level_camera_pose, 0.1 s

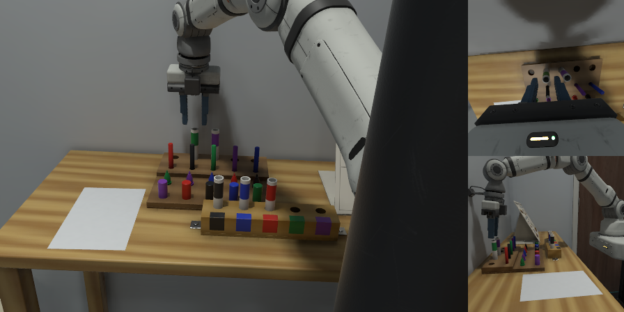R -76 339 907, 0 99 11, 100 0 -1, 33. Base. Camera 463, 2 43 90, 100 -4 0
R481585477500599511600500499033 B500500500

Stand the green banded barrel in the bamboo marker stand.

R481586477
